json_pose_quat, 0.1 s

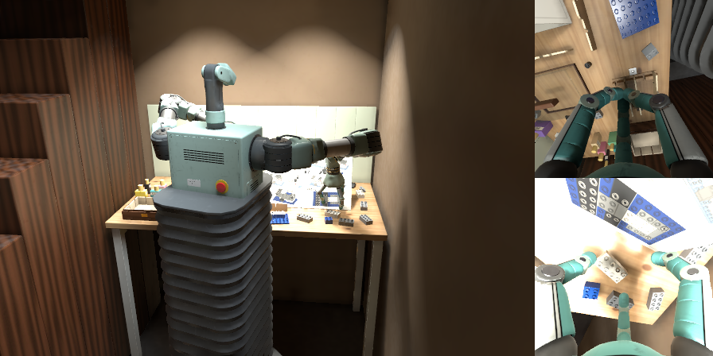R 547 -304 66, 16 -5 -98, 19 -98 8, 86, tips 0 -51 146, 44 25 147, -44 26 147. L 383 139 169, 0 0 -100, -85 -53 0, 0, tips 0 6 146, 7 -5 147, -7 -5 146. Base. Camera -1162 -662 810, 87 35 -34, 37 -93 -1
{"right": {"position": [0.547, -0.304, 0.066], "rotation": [0.035, 0.991, 0.098, 0.079], "gripper": 0.086, "thumb": [0.000, -0.051, 0.146], "index": [0.044, 0.025, 0.147], "middle": [-0.044, 0.026, 0.147]}, "left": {"position": [0.383, 0.139, 0.169], "rotation": [0.001, 0.876, -0.483, 0.002], "gripper": 0.000, "thumb": [0.000, 0.006, 0.146], "index": [0.007, -0.005, 0.147], "middle": [-0.007, -0.005, 0.146]}, "base": [0.000, 0.000, 0.000]}

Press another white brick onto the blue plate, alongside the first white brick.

{"right": {"position": [0.546, -0.307, 0.045], "rotation": [0.034, 0.991, 0.102, 0.080], "gripper": 0.087, "thumb": [0.000, -0.052, 0.147], "index": [0.045, 0.025, 0.147], "middle": [-0.045, 0.025, 0.147]}, "left": {"thumb": [0.000, 0.004, 0.145], "index": [0.002, -0.002, 0.144], "middle": [-0.004, -0.002, 0.145]}}
